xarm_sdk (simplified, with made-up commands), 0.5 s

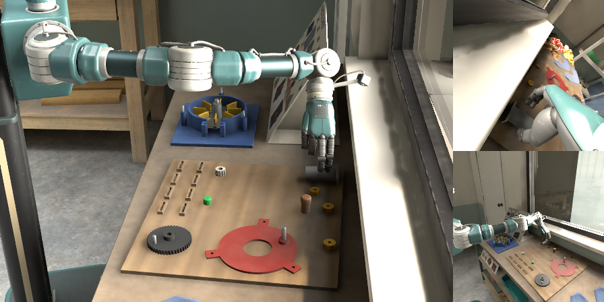R 664 -382 65, -1 2 -100, -29 -96 -2, 50, tips 15 14 125, 23 79 126, 6 80 126, -10 40 66, -21 39 59. Base. Camera 152 -1812 906, 17 86 -47, 98 -21 -3
arm.set_servo_cartesian([664.4, -381.7, 65.2, -178.9, 0.8, -17.0])
arm.set_gripper_position(445)
arm.move_thumb(14.5, 14.2, 124.6)
arm.move_index(23.4, 79.2, 125.8)
arm.move_middle(6.3, 79.7, 125.8)
arm.move_ring(-9.7, 39.9, 65.9)
arm.move_little(-21.3, 39.4, 59.2)
base.move(0.0, 0.0, 0.0)

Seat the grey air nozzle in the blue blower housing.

arm.set_servo_cartesian([663.5, -381.1, 52.9, -179.8, 0.1, -17.0])
arm.move_thumb(14.6, 14.2, 124.6)
arm.move_index(23.3, 79.3, 125.8)
arm.move_middle(6.3, 79.1, 125.7)
arm.move_ring(-9.8, 39.8, 65.8)
arm.move_little(-21.1, 39.4, 59.3)
base.move(0.0, 0.1, 0.0)
